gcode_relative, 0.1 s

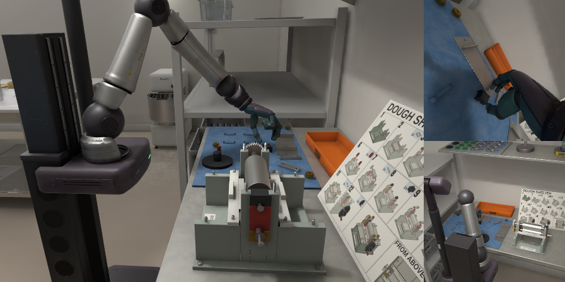R 547 236 59, 19 -31 -93, 96 24 12, 35, tips 15 22 124, 24 71 125, 6 72 125, -10 40 66, -21 39 60. Base. Camera 450 -843 439, -9 94 -34, 100 8 -2

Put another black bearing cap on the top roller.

G91 G1 X-0.2 Y-0.2 Z-5.9 A-0.1 B-0.2 C0.0 S34.7
